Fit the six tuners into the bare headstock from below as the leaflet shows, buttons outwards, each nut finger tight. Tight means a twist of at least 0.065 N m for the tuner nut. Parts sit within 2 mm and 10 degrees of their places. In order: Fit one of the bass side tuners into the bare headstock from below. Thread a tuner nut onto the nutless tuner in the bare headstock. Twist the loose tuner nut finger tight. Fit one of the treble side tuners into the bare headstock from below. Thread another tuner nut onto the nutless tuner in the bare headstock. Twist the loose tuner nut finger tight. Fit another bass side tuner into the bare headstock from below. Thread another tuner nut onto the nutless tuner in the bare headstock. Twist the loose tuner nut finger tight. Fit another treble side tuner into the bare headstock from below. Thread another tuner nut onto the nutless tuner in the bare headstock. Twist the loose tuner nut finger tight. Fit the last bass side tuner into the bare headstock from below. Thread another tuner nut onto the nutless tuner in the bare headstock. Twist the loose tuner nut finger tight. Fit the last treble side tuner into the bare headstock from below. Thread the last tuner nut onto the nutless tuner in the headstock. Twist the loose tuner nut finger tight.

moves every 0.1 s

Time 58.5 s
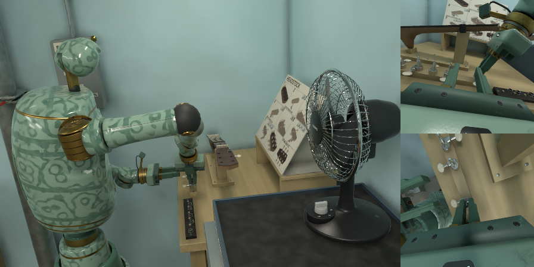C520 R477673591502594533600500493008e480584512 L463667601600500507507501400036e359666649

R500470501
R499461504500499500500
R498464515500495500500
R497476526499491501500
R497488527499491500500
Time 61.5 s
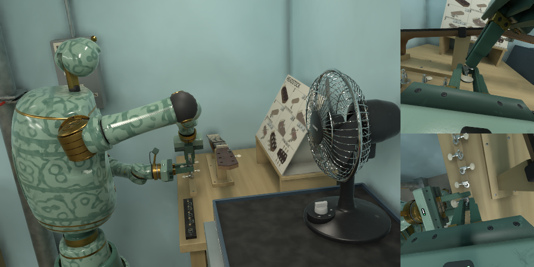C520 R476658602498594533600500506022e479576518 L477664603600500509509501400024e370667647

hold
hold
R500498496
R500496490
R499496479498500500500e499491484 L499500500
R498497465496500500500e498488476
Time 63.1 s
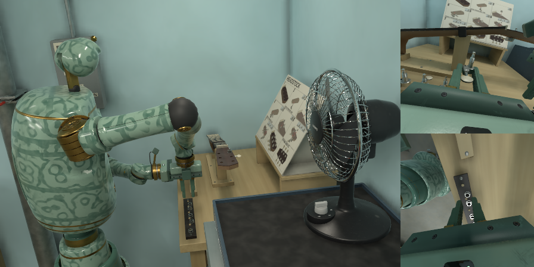C520 R474673560500600500600500507022e479578500 L477665603600500509509501400024e370667647

Re500500501
hold
hold
hold
R500500500
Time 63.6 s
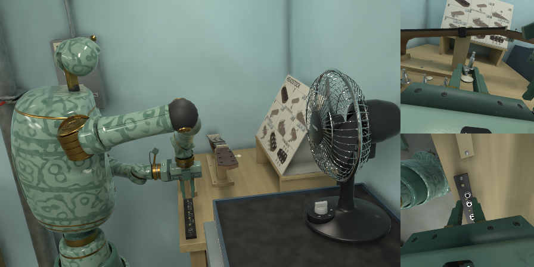C520 R474674560500600500600500507022e479578501 L477664603600500509509501400024e370666647

hold
hold
R500501500500504500500
R500503501500508500500
R500507501500513500500
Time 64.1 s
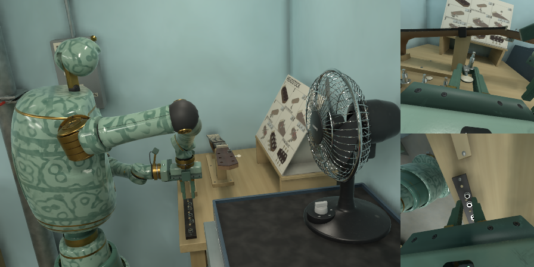C520 R474675560500600500600500499022e479579501 L477664603600500509509501400024e370666647

R500510502500518500500
R501511502500520499500
R501512502500518499500
R500512501500511500500
R499511500
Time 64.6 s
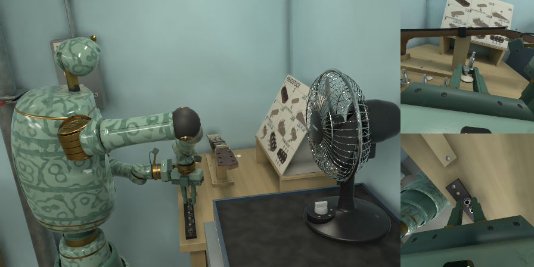C520 R474681561500600500596500472022e480584502 L477664603600500509509501400024e370666647

R499507500501501500500
R500502500501500500478
hold
hold
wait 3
R499492500
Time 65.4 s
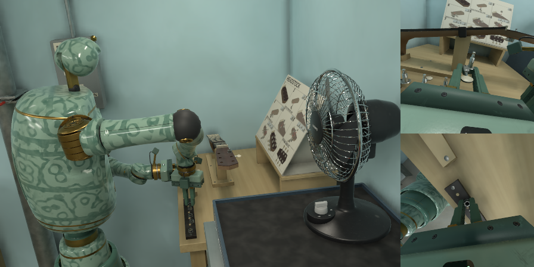C520 R474682561500600500596501472012e480586502 L477664603600500509509501400024e370666647

R500482500500499499500
R500467500500490499500
R500456500499480500500
R500448501499471501500
R500445501499467501500 L500499499
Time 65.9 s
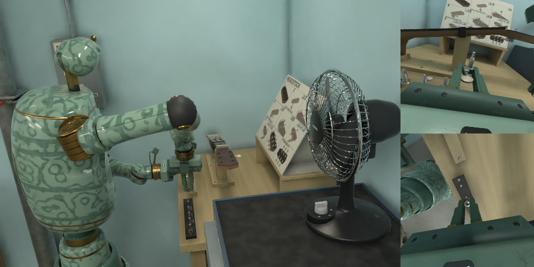C520 R474664561501600500600499497012e478573499 L477664603600500509509501400024e370666647

R500445501500465501500 L500498491500501500500
R500444501500465501500 L501497481500503500500
R500445501500465501500 L502495465500506500500
R501445501500464500500 L504493452500508500500
R506448502500462500500 L507491445500509500500
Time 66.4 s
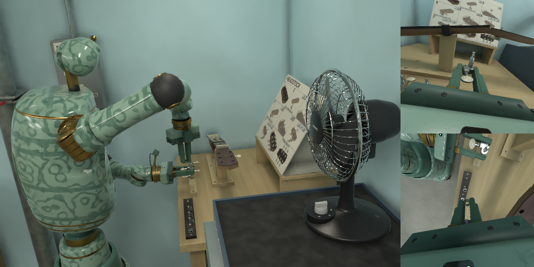C520 R475636562500600501583499556012e471557493 L479663590600500502502500400024e374668640

R512453503499460501500 L513490446500509500500
R521467504499458501500 L524490454
R529480505500457501500 L536490463
R537495505500458500500 L545489476500501500500
R542505505500458500500 L548489487
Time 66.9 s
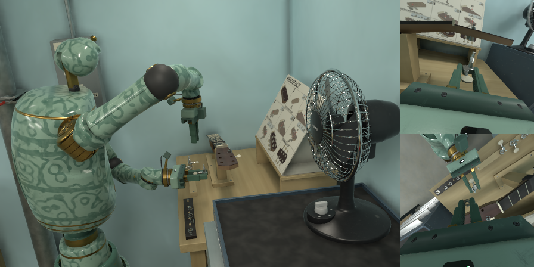C520 R486621564499600500523500597012e469552495 L495658569600499494494500400024e391666625

R543511506500461500500 L539491496
R540512506500465499500 L525494500
R529510504501474499500 L512497501
R518506502501484499500 L504498501
R508503501500492499500
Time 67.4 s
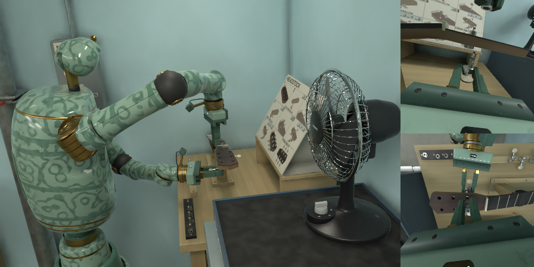C520 R504626567499600500471500596012e473558503 L507655568600500494494500400024e401662622

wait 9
R499499500
hold
hold
hold
L499497500
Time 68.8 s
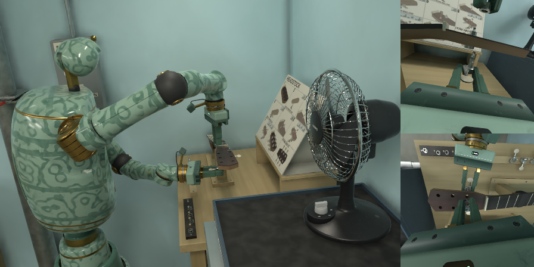C520 R504626567500600500468500595012e473558503 L507655568600500494494500400024e401662622

L499492500
L499489500
L500487500
L500486500
L499488500
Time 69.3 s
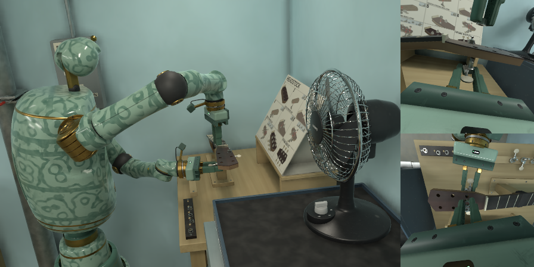C520 R504626567500600500468500595012e473558503 L507650568600500494494500400024e402661622

L499489500
L499490500
L500490500
L500491500
L500493500
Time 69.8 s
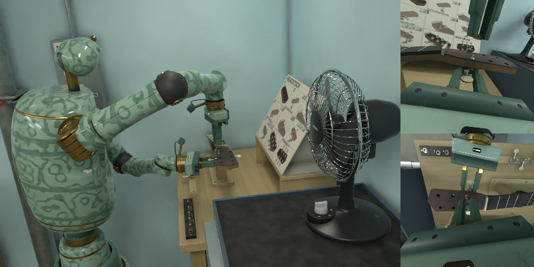C520 R504626567500600500468500595012e473558503 L507645568600500494494500400024e403661622

hold
hold
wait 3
R499505500
R499510499
R499512499
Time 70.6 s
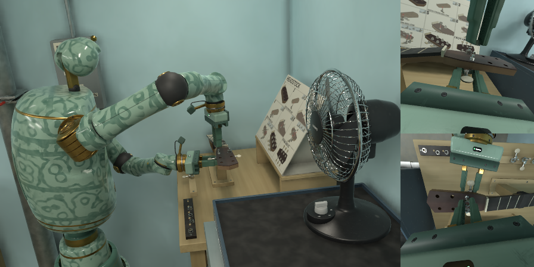C520 R504628567500600500468500595012e473559503 L507645568600500494494500400024e403661622

R500510500
R500509500
R499508500
R499508500
R499507500
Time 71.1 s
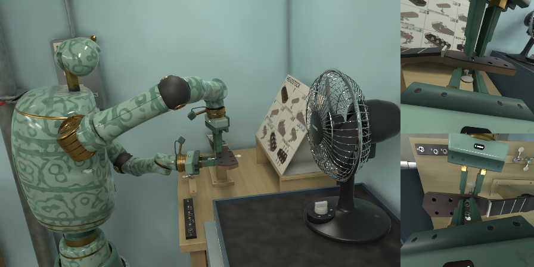C520 R504633567500600500468500595012e475562503 L507645568600500494494500400024e403661622

hold
hold
R499501500500525500500e499498501
R499501500500550500500
R499501500500562500500
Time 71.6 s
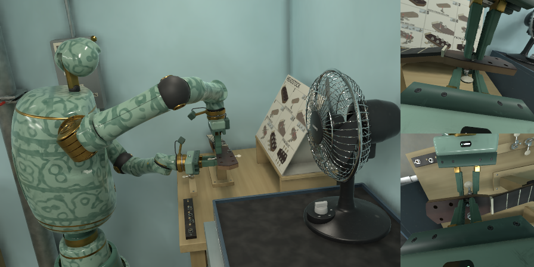C520 R504634567500600500501500600012e474562503 L507645568600500494494500400024e403661622

R499501500500563500500 L499498500
R499501500500563500500
R499501500500563499500
R499501499499563499500e499497502
R499501499499563500500
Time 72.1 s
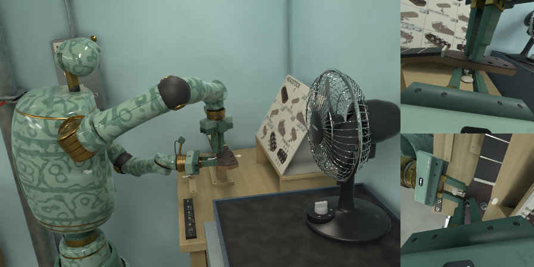C520 R504634567500600500590499543012e474561503 L507645568600500494494500400024e403661622

R499501500499563500500
R499501500499563500500
R499501499500563500500
R499501499500563500500
R499501499499563500500e499497503
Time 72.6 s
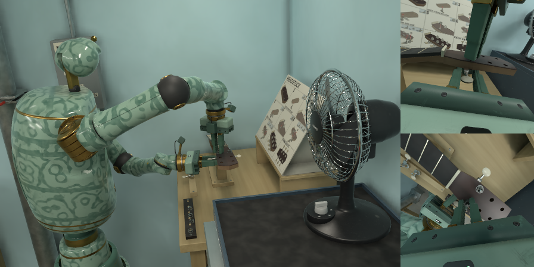C520 R504634567500600501578500437012e474561503 L507645568600500493493500400024e403661622

R498501500499563500500
R498501500499563500500
R498501500499563500500
R498501499499563500500
R498501500499563500500
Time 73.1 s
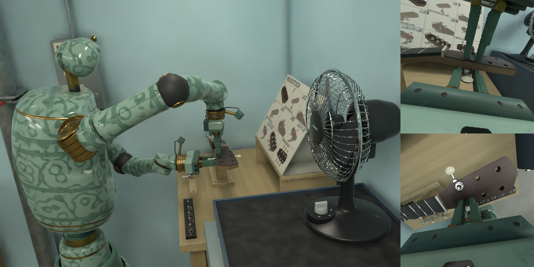C520 R504634567500600500478501403012e474560504 L507645568600500494494500400024e403661622

R498501500499563500500
R498501500499563500500e499497504
R498501500499563500500
R499501500499563500500
R499501500500563500500
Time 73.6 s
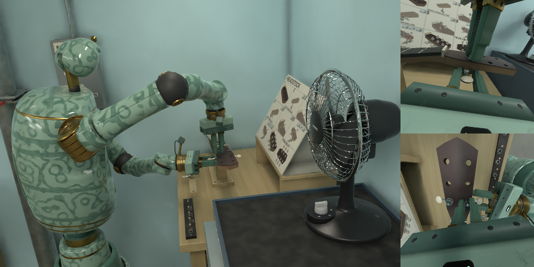C520 R504634567501600500406500467012e473559505 L507645568600500494494500400024e403661622

R499501500500559500500
R499501500500537500500
R499501500500515500500
hold
hold
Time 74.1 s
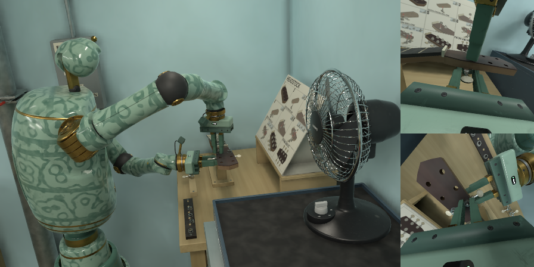C520 R504635567500600500406500533012e473559505 L507645568600500494494500400024e403661622

R499501500500500501510
R499501500500500501509
hold
hold
R499499500500496500500
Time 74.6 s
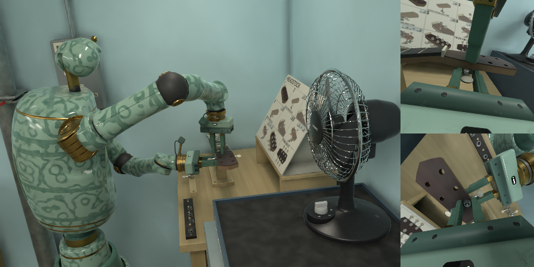C520 R504635567499600500406499533021e473559505 L507645568600500494494500400024e403661622

R499499500500476500500
R499499500500454500500e499498501
R499499500500442500500
R499499500500440500500
R499499500501439500500
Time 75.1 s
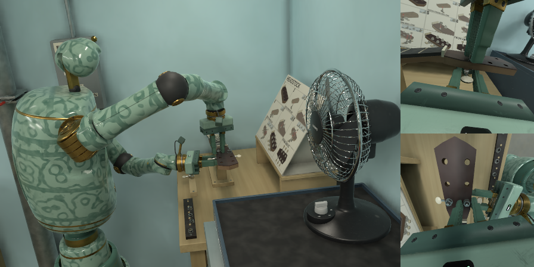C520 R504635567500600500405500469021e473559505 L507645568600500494494500400024e403661622

R499499499501439500500
R499499499500439501500
R499499500500439501500
R500499501501439500500
R500499500501440500500
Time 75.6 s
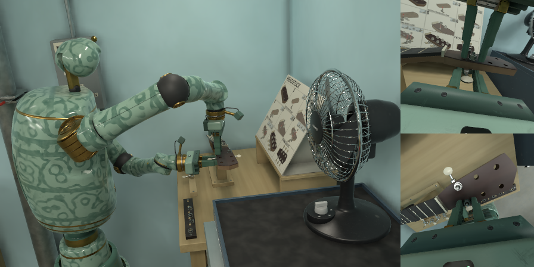C520 R504635567500600500494500400021e474561504 L507645568600500494494500400024e403661622

R499499500500439500500
R499499500500439500500
R499499500501439500500
R499499500501440501500e499498500
R499499500500440501500
